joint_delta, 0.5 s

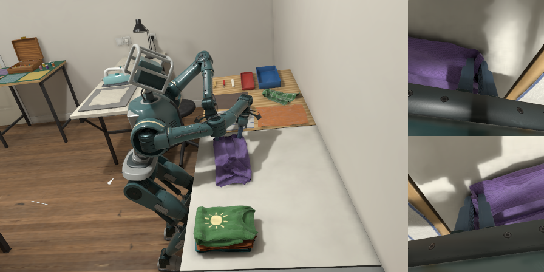R joints 90 -10 -92 55 -79 100 -116, 449 82 17, -25 -10 -96, 3 -99 10, 10. L joints 124 27 -126 132 95 -52 98, 324 78 16, 10 -11 -99, -2 99 -11, 9. Torso joints 253. Base. Camera 463 -1432 950, -12 85 -51, 99 5 -14

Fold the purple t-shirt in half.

R500504500504500499500497 L497493501498498501506498 B500500500
